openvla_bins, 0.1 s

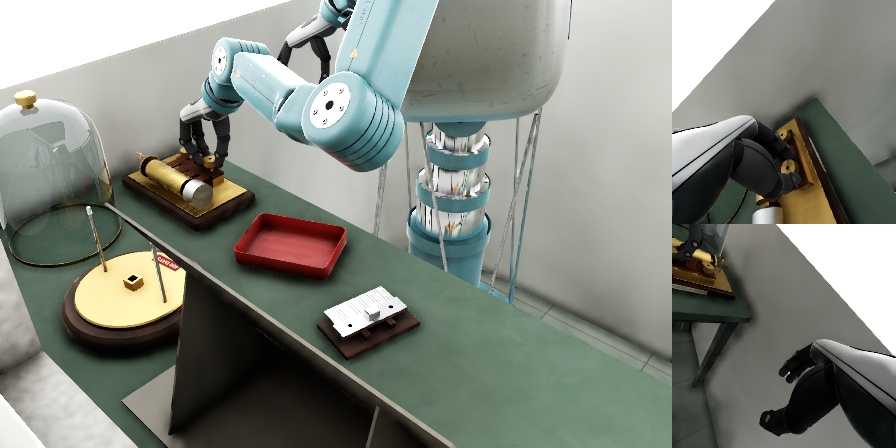R -62 -299 1344, 1 82 57, -98 -12 19, 55, tips 15 12 124, 21 82 126, 4 82 125. L -217 -114 1121, 2 82 58, 86 28 -43, 16, tips 15 -31 124, 24 -61 125, 5 -61 125. Base. Camera 617, -1 -82 -57

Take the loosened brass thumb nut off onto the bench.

128 128 128 128 128 128 147 128 128 128 128 128 128 128 128 128 128 128 128 127 97 106 2 128 128 128 128 128 128 128 128 128 128 128 128
